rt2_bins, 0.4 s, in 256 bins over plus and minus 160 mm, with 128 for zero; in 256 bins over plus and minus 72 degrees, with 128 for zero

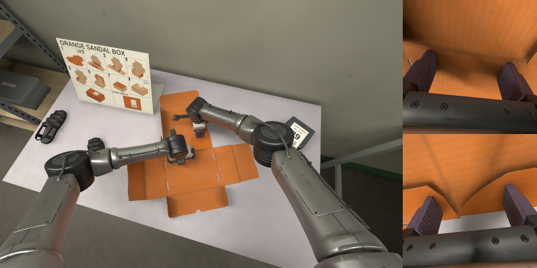R 560 16 23, 0 0 -100, 99 17 0, 93. L 405 92 14, 0 0 -100, 18 -98 0, 94. Base. Head 0 69. Camera 216 1 804, 36 0 -93, 0 -100 0

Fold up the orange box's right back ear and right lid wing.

0 128 127 134 128 128 128 1 128 128 128 128 128 128 0 128 128 128 128 128
